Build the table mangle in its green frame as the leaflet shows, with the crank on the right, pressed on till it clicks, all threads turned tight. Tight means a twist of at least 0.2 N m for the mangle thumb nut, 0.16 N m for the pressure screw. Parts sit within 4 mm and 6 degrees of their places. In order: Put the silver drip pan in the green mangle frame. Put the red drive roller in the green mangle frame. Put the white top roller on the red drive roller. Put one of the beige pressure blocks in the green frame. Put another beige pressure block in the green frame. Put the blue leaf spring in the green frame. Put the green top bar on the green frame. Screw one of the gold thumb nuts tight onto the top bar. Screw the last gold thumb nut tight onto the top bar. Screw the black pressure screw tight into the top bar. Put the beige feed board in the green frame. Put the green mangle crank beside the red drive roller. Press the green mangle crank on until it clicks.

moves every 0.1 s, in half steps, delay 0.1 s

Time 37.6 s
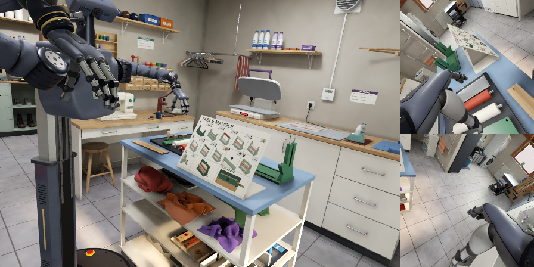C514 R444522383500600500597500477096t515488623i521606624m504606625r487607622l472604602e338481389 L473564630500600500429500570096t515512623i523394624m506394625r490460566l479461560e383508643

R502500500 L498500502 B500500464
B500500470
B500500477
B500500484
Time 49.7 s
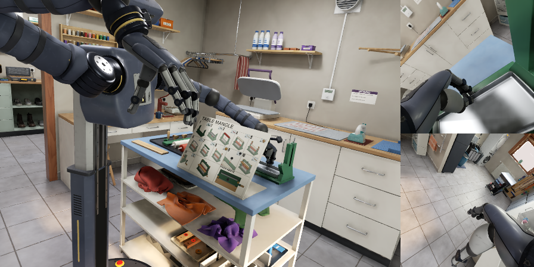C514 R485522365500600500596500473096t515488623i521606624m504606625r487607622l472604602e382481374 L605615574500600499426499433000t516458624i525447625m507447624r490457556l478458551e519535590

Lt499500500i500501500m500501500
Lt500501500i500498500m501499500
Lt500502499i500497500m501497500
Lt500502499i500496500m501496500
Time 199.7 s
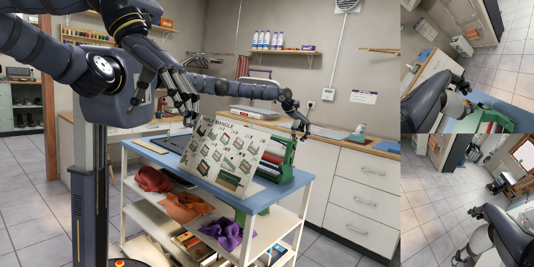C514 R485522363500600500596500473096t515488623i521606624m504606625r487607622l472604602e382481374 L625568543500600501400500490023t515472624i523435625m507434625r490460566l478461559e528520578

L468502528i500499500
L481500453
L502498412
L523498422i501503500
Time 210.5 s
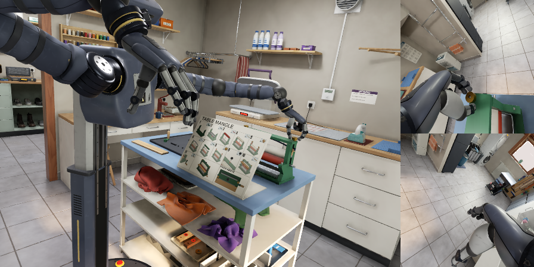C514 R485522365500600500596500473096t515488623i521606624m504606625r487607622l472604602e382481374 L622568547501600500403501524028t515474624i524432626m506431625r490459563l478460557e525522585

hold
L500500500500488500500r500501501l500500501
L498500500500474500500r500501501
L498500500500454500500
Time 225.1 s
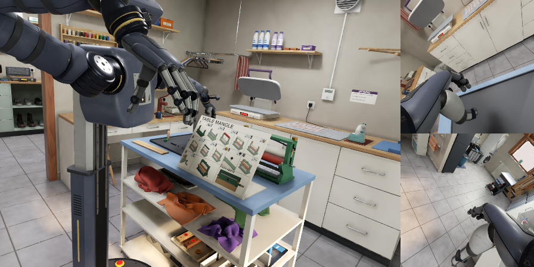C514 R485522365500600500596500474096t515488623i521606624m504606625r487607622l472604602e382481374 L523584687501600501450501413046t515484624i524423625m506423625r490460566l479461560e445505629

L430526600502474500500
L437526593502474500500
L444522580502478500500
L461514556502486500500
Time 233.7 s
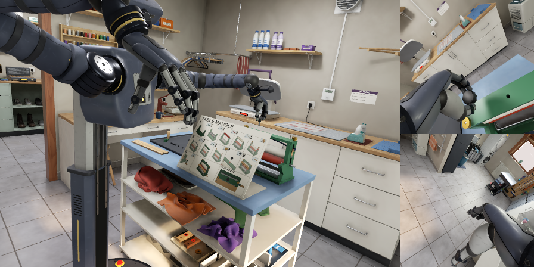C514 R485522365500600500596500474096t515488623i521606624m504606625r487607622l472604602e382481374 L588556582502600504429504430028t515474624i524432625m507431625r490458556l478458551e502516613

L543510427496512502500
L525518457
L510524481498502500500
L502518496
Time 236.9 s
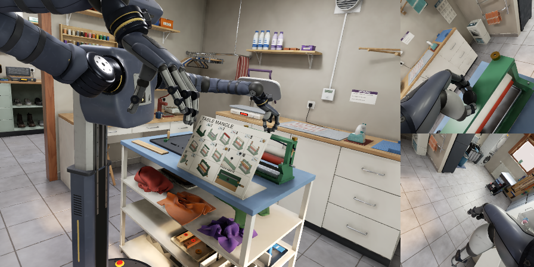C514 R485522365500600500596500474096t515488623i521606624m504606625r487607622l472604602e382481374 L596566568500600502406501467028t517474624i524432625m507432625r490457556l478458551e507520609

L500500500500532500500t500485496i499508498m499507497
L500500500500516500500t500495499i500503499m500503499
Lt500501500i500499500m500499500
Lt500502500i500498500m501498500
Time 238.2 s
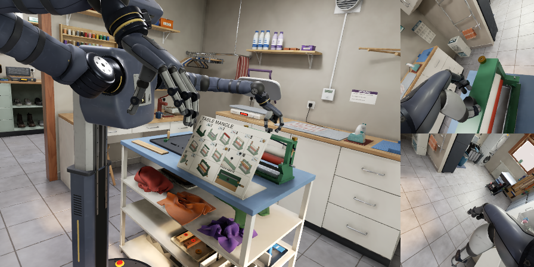C514 R485522364500600500596500473096t515488623i521606624m504606625r487607622l472604602e382481374 L599565568500600500400500500040t525484625i524429625m506429625r490457556l478458551e505519611

L468504466t496495499r500501502l500501501
L494502419t499499500r500502503l501502502
L521502422t500501500i500508499l501502502
L537502462i499509499r500500502l500500502
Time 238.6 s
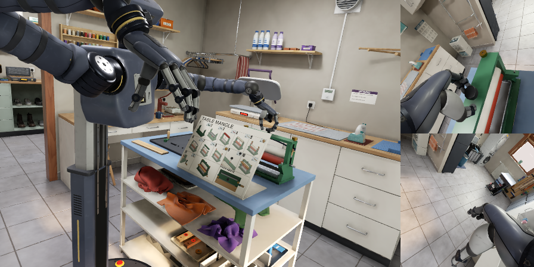C514 R485521366500600499596500474096t515488623i521606624m504606625r487607622l472604602e382481374 L594565568501600500400501499038t516476624i524423626m506425626r490458558l478459552e502519613

L530496538i500502500r500500502l500500502
L506498587t499501500i500499500l501501502
L475502576r500500502l501502503
L460504535t491493500r500500502l501501502
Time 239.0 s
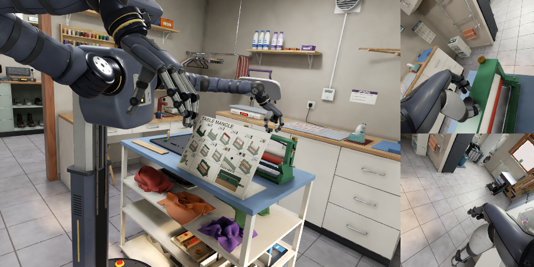C514 R485522364500600500596500473096t515488623i521606624m504606625r487607622l472604602e382481374 L599565568500600500400500500040t524484625i524430625m506429625r490459560l478460555e505520611

L468504460t497496500r500500502l500500502e491492507
L492498414t499499500r500500502
L522500420i501507500r500500502l500500501
L536502464i500508500l500500501
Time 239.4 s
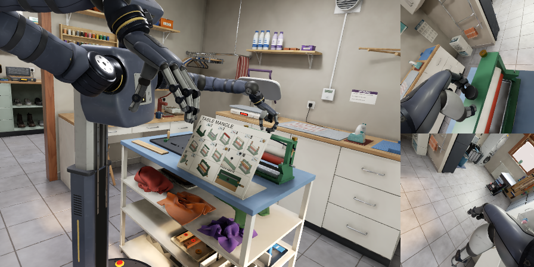C514 R486521366500600500596500474096t515488623i521606624m504606625r487607622l472604602e382480374 L594566568501600500400501499039t515477624i524423626m505424626r490459563l478461557e502519613

R496500498 L530498540i500502500r500501501l500500501
L506500587i500499500r500501501
L475502576t497499500r500501501l501500501
L460502534t491492499r500500501
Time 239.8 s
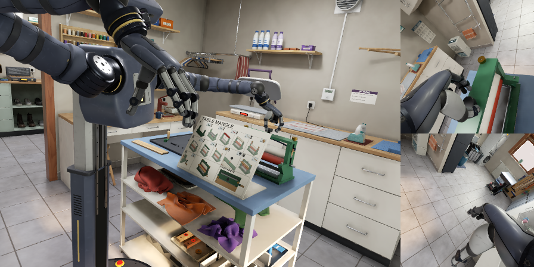C514 R485522364500600500596500473096t515488623i521606624m504606625r487607622l472604602e382480374 L599565569500600500400500500040t523485625i524430625m506429625r490460565l478461559e505519611

L471502458t498497500
L494500415
L520500420t501500500i501507499e544504465
L536500466i500507499
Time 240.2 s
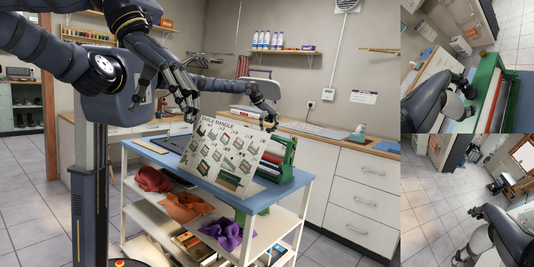C514 R485521366500600500596500474096t515488623i521606624m504606625r487607622l472604602e382480374 L594566567501600500400501499039t514477624i524423626m506424626r490460566l479461559e502519612

L530496540i500502500
L506500585i500499500
L477504576i500499500
L460504534t491493499
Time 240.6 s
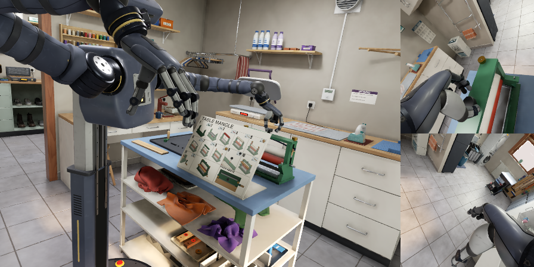C514 R485522364500600500596500473096t515488623i521606624m504606625r487607622l472604602e382481374 L599565569500600500400500500040t523484625i524429625m506429625r490460566l479461559e505519611

L469502458
L492500414
L522500420i501507499
L536502466t501500500i500508499
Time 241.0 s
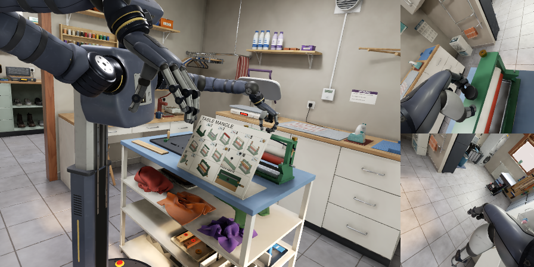C514 R486521366500600500596500474096t515488623i521606624m504606625r487607622l472604602e382481374 L594566568501600500400501499039t514478624i524423626m505424626r490460566l479461559e502519613

L530498540i500502500e502494498
L506500585i500499500
L477500576t496499500
L460502534t491492499
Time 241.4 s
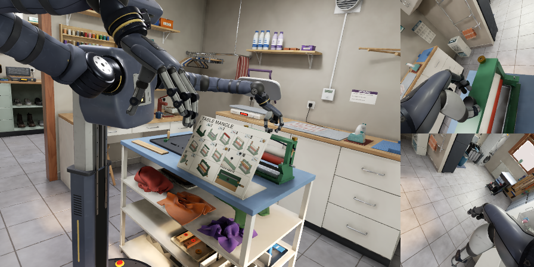C514 R485522364500600500596500473096t515488623i521606624m504606625r487607622l472604602e382481374 L599566569500600500400500500040t523484625i524430625m506429625r490460566l479461559e505519611

L469502458t497497500
L492500414t500499500
L522502420i500507500
L536502464i500508500
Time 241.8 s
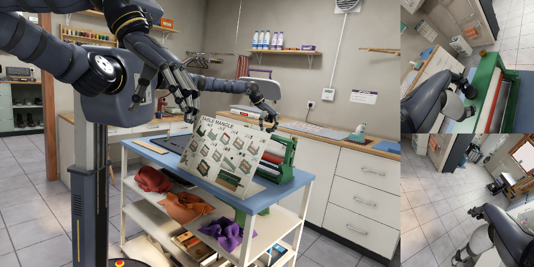C514 R486521366500600500596500474096t515488623i521606624m504606625r487607622l472604602e382481374 L594566568501600500400501499039t514477624i524423626m505424626r490460566l479461559e502519613

L530498540i500502500
L508498586
L477502576i500499500
L460504535t491492499
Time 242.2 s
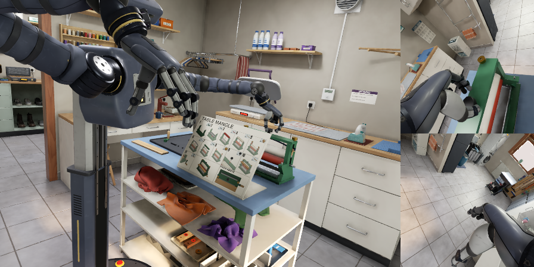C514 R485522364500600500596500473096t515488623i521606624m504606625r487607622l472604602e382481374 L599566569500600500400500500040t523485625i524430625m506429625r490460566l479461559e505520611

L469502458e491492507
L492498412t499499500
L520500420
L536502466t500501500i500508499
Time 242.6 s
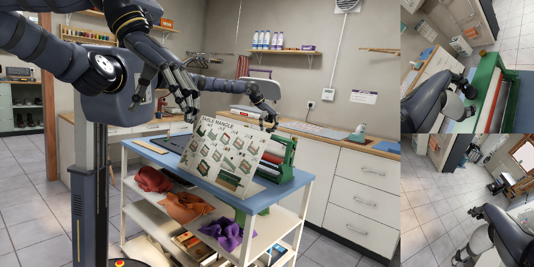C514 R486521366500600500596500474096t515488623i521606624m504606625r487607622l472604602e382480374 L594566567501600500400501499039t515477624i524423626m506424626r490460566l479461559e502519613

L530498540i500502499
L508500586i500499500
L477502576t497499500i500499500
L460502534t492492499
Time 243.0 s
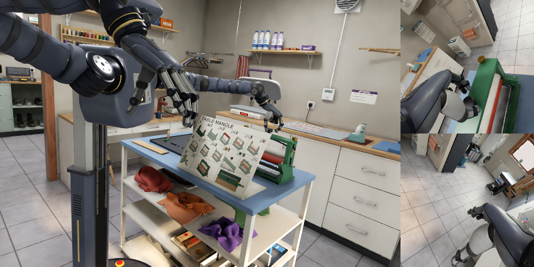C514 R485522364500600500596500473096t515488623i521606624m504606625r487607622l472604602e382480374 L599566569500600500400500500041t522485625i524430625m506429625r490460566l479461559e505520611

L469502458
L488500414t500499500
L495500419
Li500508499
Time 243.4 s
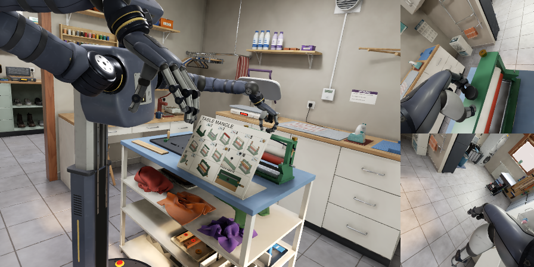C514 R486521366500600500596500474096t515488623i521606624m504606625r487607622l472604602e382480374 L594566568501600500400501499039t514478624i524423626m505423626r490460566l479461559e502520613

Li500501500m500507499
L495500505m500504499
L503502506m500505499
L526502503e516496488
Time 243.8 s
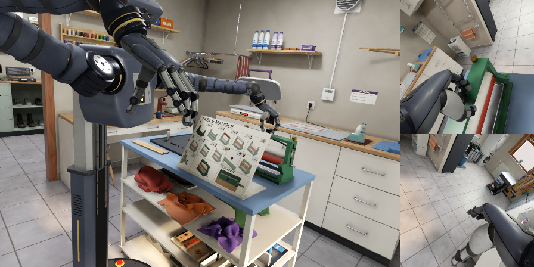C514 R485522364500600500596500473096t515488623i521606624m504606625r487607622l472604602e382480374 L593566561500600500400500500035t515478624i524429625m507426626r490460566l479461559e504520611

L543502509m499505499
L533500546m499501499
L508500582m500498500
L475500572
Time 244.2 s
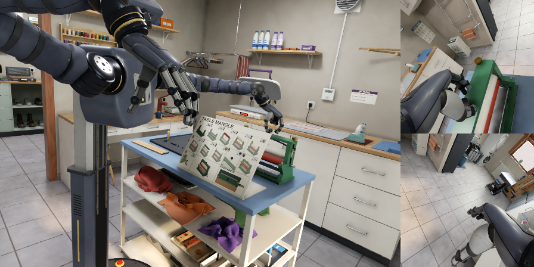C514 R485522364500600500596500473096t515488623i521606624m504606625r487607622l472604602e382481374 L599566565500600500400500500035t519480625i524429625m506432625r490460566l479461559e506520609

L458500531t491491499m500498501
L468502462t498497499
L494500417t500499500
L522502420i501507499
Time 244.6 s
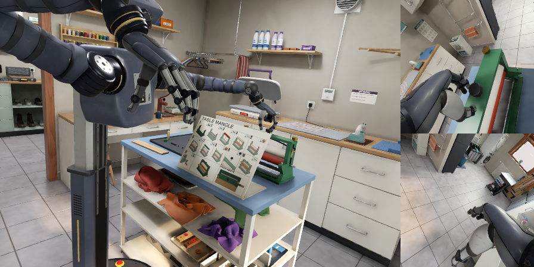C514 R485521366500600500596500474096t515488623i521606624m504606625r487607622l472604602e382481374 L593566572501600500400501499037t514477624i523422626m506429625r490460566l479461559e500519614

L536502464i500509499
R495500495 L530498536i500502500e504494496
R497496506 L506498585
L475502578i500498501
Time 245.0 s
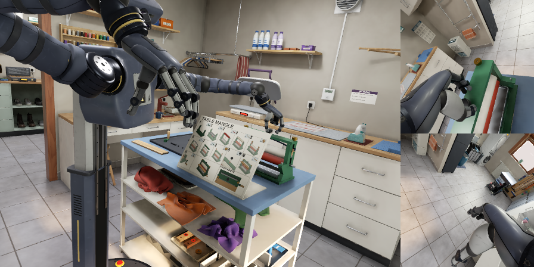C514 R485522363500600500596500473096t515488623i521606624m504606625r487607622l472604602e382481374 L599566564500600500400500500034t518478625i524430625m506429626r490460566l479461559e507520609

L460504535t491493499i500499500
L471502458
L494498413
L522500418
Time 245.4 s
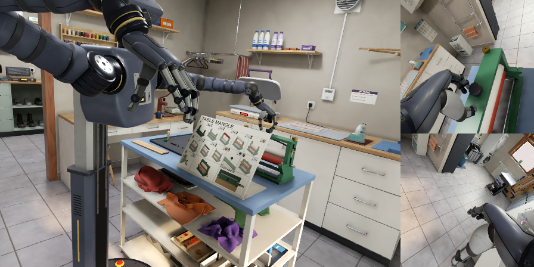C514 R485521366500600500596500474096t515488623i521606624m504606625r487607622l472604602e382481374 L593567573501600500400501499037t515478624i523423626m506429626r490460566l479461559e500519614

L536500466i500507499
L530496540i500502500
L506500585i499500500
L475504576t497499500i500499500
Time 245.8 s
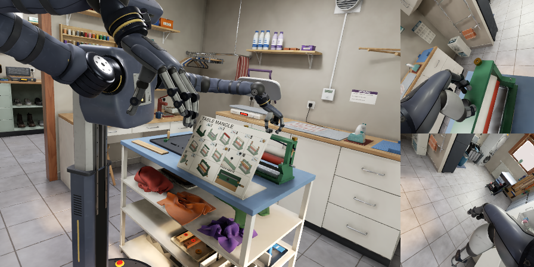C514 R485522363500600500596500473096t515488623i521606624m504606625r487607622l472604602e382481374 L599566564500600500400500500034t518478625i524430625m506429626r490460566l479461559e507520609

L460504535t491493499
L471502458e493496505
L494498415t500499500e531498477
L522500420i501506500
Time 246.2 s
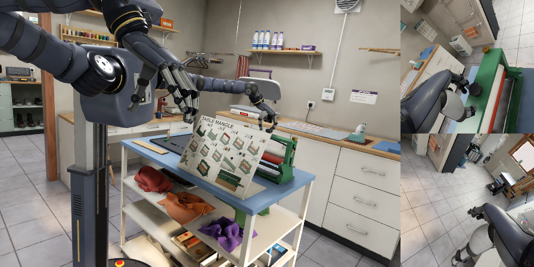C514 R485521366500600500596500474096t515488623i521606624m504606625r487607622l472604602e382480374 L594567572501600500400501499037t514478624i523423626m506429626r490460566l479461559e500519614

L536500464i500508499
L530498538i500502500
L506500585
L475502576
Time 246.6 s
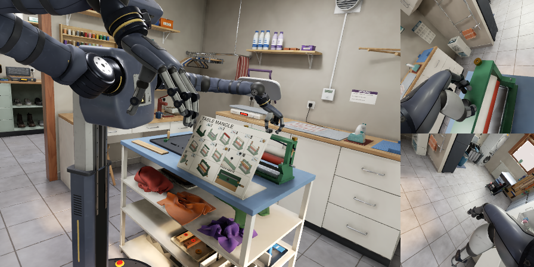C514 R485522363500600500596500473096t515488623i521606624m504606625r487607622l472604602e382481374 L599566564500600500400500500034t518478625i524430625m506429626r490460566l479461559e507520609

L456504545t490497500i500499500
R503498506 L467504490t494496499
L491502457t498502500i500497500m500497500
L511500455
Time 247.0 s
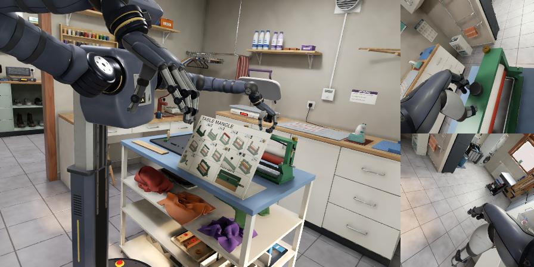C514 R485521366500600500596500474096t515488623i521606624m504606625r487607622l472604602e382481374 L593567574501600500400501499036t516478625i524425626m506429626r490460566l479461559e499519615

L520500468500502502500
L513498491500494500500i500505500
L504498502500482498500i500501500
L499500506500466498500
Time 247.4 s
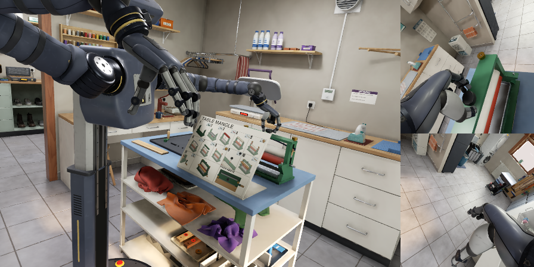C514 R485522364500600500596500474096t515488623i521606624m504606625r487607622l472604602e382481374 L596567567500600500400500498040t515480625i524426626m506426626r490460566l479461559e504520612

L500500502500452500500
L500500496500446500500
L500500496502448498500e527498475
R498500498 L500500498502460498500
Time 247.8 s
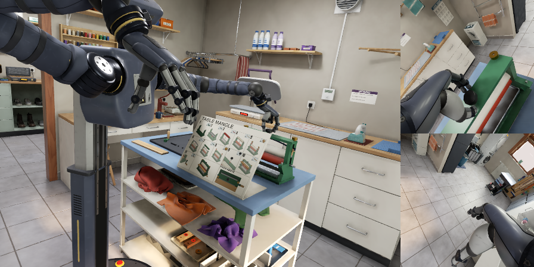C514 R485522365500600500596500473096t515488623i521606624m504606625r487607622l472604602e382481374 L596567568501600500406501466040t515480625i524426626m506426626r490460566l479461559e507521608

L500500502500476498500
L500500502500488500500
hold
hold
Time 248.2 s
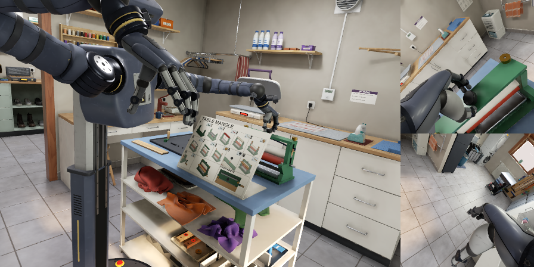C514 R485522365500600500596500474096t515488623i521606624m504606625r487607622l472604602e382481374 L596567568502600501415502447040t515480625i524426626m506426626r490460566l479461559e510521605

hold
hold
hold
L500500502500502500500t500494500i500509500m500509500
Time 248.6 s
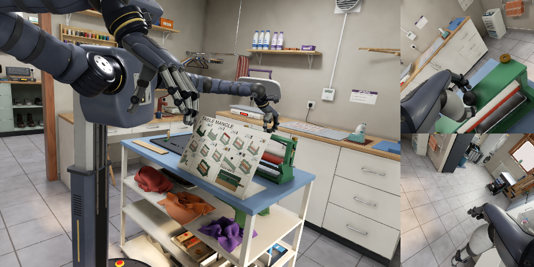C514 R485522365500600500596500474096t515488623i521606624m504606625r487607622l472604602e382481374 L596567568501600501415502447040t515480625i524426626m506426626r490460566l479461559e511521605

Li500511500m500511500
L498500502500502500500t500494500i500506500m500506500
Lt501491498i499505499m500504498
L498502500500502500500t502473492i498513496m500511495r500500498l500499498
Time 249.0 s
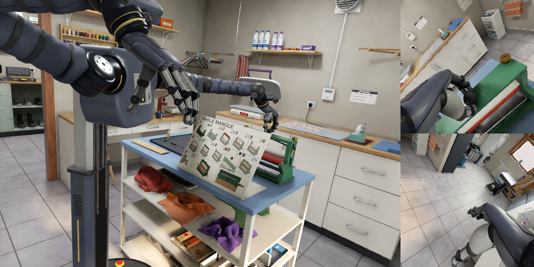C514 R485522365500600500596500473096t515488623i521606624m504606625r487607622l472604602e382481374 L596567568502600501415502448030t515477625i524432626m506433626r490460566l479461559e510521605

L498502502500504500500t505459482i497522492m499520491r500500497l500500497
Lt505455478i496525490m499522489r500500497l501500497
Lt505455478i496526490m499524489r500500497l501499498
L500500502500502500500r500500497l501499498
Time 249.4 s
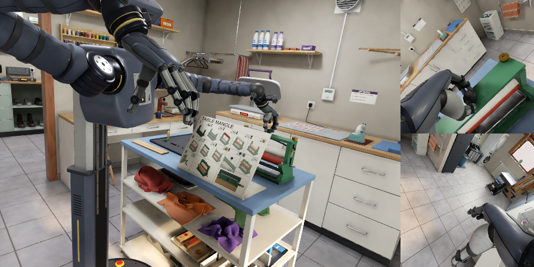C514 R485522365500600500596500473096t515488623i521606624m504606625r487607622l472604602e382481374 L596567568502600501414502449026t515474624i524433626m506433625r490460563l479461557e510521606

L500500502500504500500t505458480i496525491m498522490l500500498
L500500500500514500500t503463484i495521493m498519492r500500497l500500498
L500500502500526500500t502468487i496518494m499516493l500500498
L500502504500546500500t502471489i498517494m501514494r500499497l500499498
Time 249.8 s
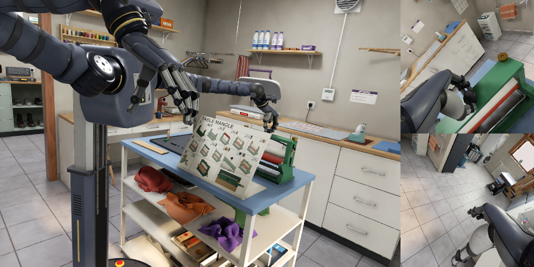C514 R485522365500600500596500474096t515488623i521606624m504606625r487607622l472604602e382481374 L596567568502600501411502454026t516474624i524432626m505434625r490460560l479460554e509520607

L502502502500564500500t499473491i498517495m500513495l500499498
L502500502500572500500t497474491i498516495m500511495
L502500500500570500500t495475492m500511496r500499499l500499499
L502500500500556500500t493475492m500510496
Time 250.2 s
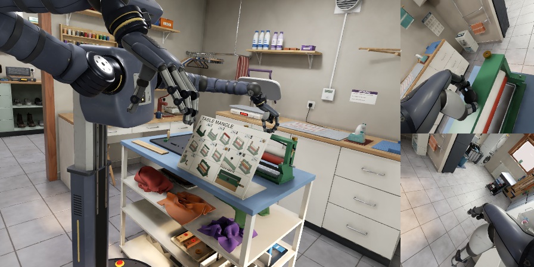C514 R485521365500600500596500474096t515488623i521606624m504606625r487607622l472604602e382481374 L596567569501600500400501494026t521474624i524432626m506435625r490459557l479459552e503520612

L500500500498538500500t495480494i498514496m500508497
L500500498498520498500t496493498i499505499m500502499
Lt498501500i500499500m500498500r500501500l500501500
L498500498500504500500t497502500i501498500m500496500
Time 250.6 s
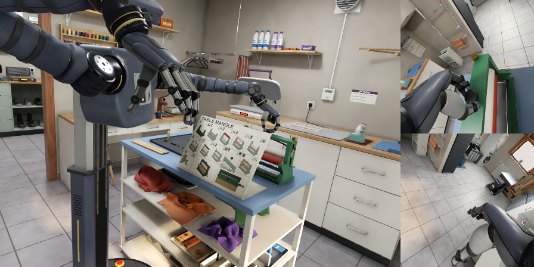C514 R485522365500600500596500474096t515488623i521606624m504606625r487607622l472604602e382481374 L597567569502600499403502523026t525475624i524431626m505437625r490458557l478458551e501520613

L498500498t498503500i501497500m501495500
Lt499504500i500496500m500496500
Lt496504500m501494500r500501502l500500502
Lt494502500i499499499r500500505l501501505
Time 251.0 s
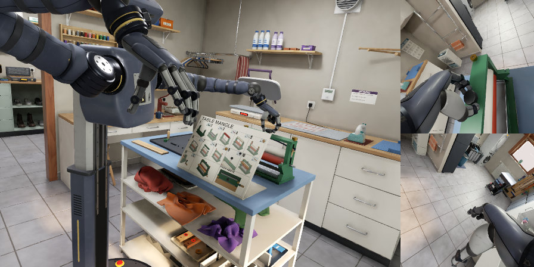C514 R485522365500600500596500473096t515488623i521606624m504606625r487607622l472604602e382481374 L596567569502600499403502525034t523478624i524428626m506431625r490459557l478459551e501520613

Lt494500500r500500505
Lr500500503
Lt498499500r500500502l500500502
Lr500500502
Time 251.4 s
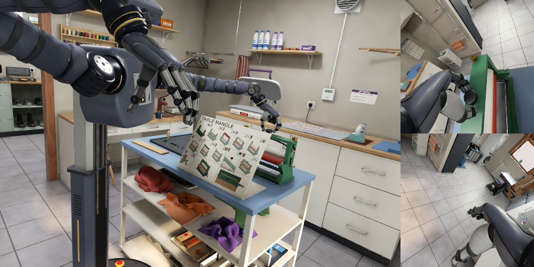C514 R485522365500600500596500473096t515488623i521606624m504606625r487607622l472604602e382481374 L596567569502600499403502525038t516480624i523427625m506427625r491460562l479460556e501520613

Ll500500502
L500500500500498500500r500500502l500500502
L500500500500486500500r499500502
L498500500500472500500
L498500500500452500500r500500501l501501501
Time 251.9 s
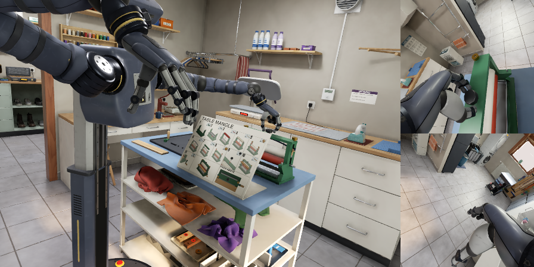C514 R485522365500600500596500473096t515488623i521606624m504606625r487607622l472604602e382481374 L596567569502600499402502517038t515480624i523427625m506427625r490460565l478460559e502520613

L498500500500436500500e520494486
L498498498500444500500
L500498498502462500500t500496500i500503500m500503500
L500500500502480500500t500490500i500510500m500510500
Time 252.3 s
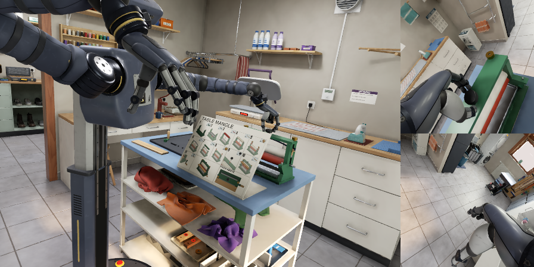C514 R485522365500600500596500473096t515488623i521606624m504606625r487607622l472604602e382481374 L596567569502600500402502478038t515479624i523427625m506427625r490460566l479461560e504519611

Lt500489498i500504499m500504499r500500499l500499499
L500502500500502500500t502475492i499510497m499509496r500500497l500500498
L500502500t505460482i498518494m499515493l500500497
L502500500500502500500t505462483r500500497l501500497
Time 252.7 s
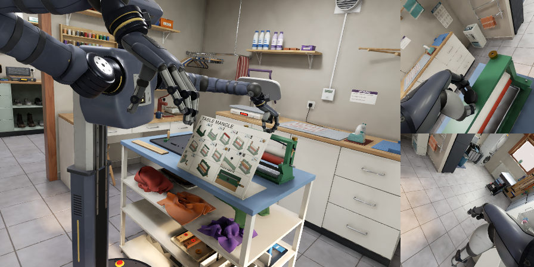C514 R485521365500600500596500474096t515488623i521606624m504606625r487607622l472604602e382481374 L596567569502600501404502473027t515474624i524431625m506433624r490460564l479461558e506519610

L502500500500504500500t505460481i497522493m500516493r500500497
Lr500500497l501499498
Lr500500497l500500498
Lr500500497l500500498
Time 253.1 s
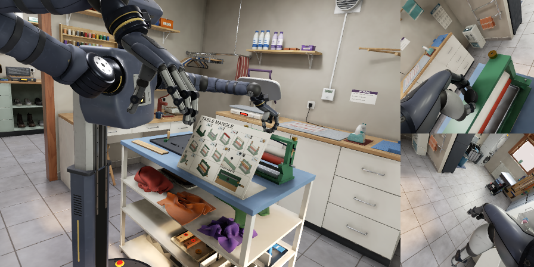C514 R485522365500600500596500474096t515488623i521606624m504606625r487607622l472604602e382481374 L596567569502600501403502475026t515472624i524431625m506433624r491460560l479460555e505519610

L504500500500504500500
L504500500500516500500r499499498l500499498
L504500500500528500500
L504500498500548500500
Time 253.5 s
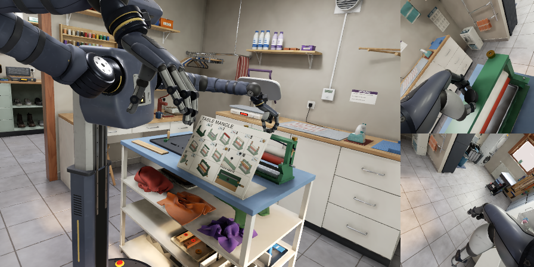C514 R485522365500600500596500474096t515488623i521606624m504606625r487607622l472604602e382481374 L596567569502600501402502482026t517472624i524430625m506434624r490460558l479460553e505519611

L504500498498562500500r500499499l500499499
L504500496498554500500
L505500495500538500500t497470488i499518495m500510496
L503500492500522500500t495489497i500506499m500502499
